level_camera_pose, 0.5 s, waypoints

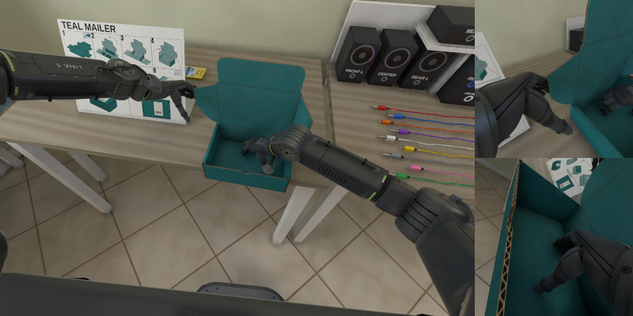R 54 585 393, -3 100 1, -69 -3 73, 78, tips 13 -7 104, 18 84 105, 4 83 105, -10 84 102, -23 83 88. L -124 446 485, 55 82 -18, -38 4 -92, 77, tips 12 5 104, 17 -84 105, 3 -84 105, -11 -84 102, -23 -84 88. Base. Head 5 55. Camera 1399, 0 82 57, 100 0 0
R514646348497600501431497573078t500500500i500500500m500500500r500500500l500500500 L469612371555582482462504408077t500500500i500500500m500500500r500500500l500500500 B500500500 E500500

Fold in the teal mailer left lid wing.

R514650348498600499432499573075t501506500m500504502 L469612367555582481462504407075i500501500m500501500l500499500
